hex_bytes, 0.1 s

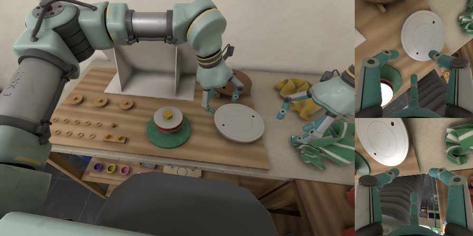R 323 343 253, -24 97 -1, 59 13 -80, 72, tips 0 -43 146, 38 22 146, -38 22 146. L 134 347 364, 35 94 5, 92 -33 -20, 72, tips 0 44 146, 38 -22 147, -38 -22 146. Base. Head 8 50. Camera 1357, 0 77 64, 100 0 0

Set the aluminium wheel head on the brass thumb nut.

8CD7798598A77905DF7E78008008008008008008008008007D77D189276881372E7E3800800800800800800800800800800800800800800
